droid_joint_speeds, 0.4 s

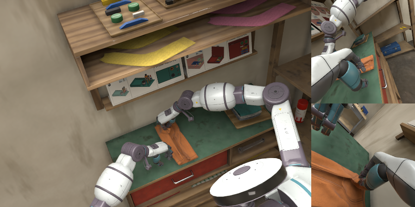R joints 146 32 -117 86 -62 33 141, 895 -27 922, 31 -1 -95, 25 97 7, 0, tips 21 46 154, 31 62 155, 4 58 153. L joints 107 54 -63 114 99 -59 -20, 685 86 918, 6 -18 -98, -26 95 -19, 28, tips 21 -34 153, 30 -82 154, 6 -82 154. Torso joints 285. Base. Camera -249 397 2185, 71 -24 -66, -43 -89 -14

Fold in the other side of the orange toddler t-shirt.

[0.01, -0.01, -0.01, 0.01, -0.02, -0.01, 0.01, 1.00, 0.000, 0.000, 0.000, 0.000, 0.000, 0.000, 0.000, 0.000, 0.000, 0.00, 0.00, 0.00, 0.00, 0.00, 0.00, 0.00, 0.77, 0.000, 0.000, 0.000, 0.000, 0.000, 0.000, 0.000, 0.000, 0.000, 0.000, 0.000, 0.000, 0.000]
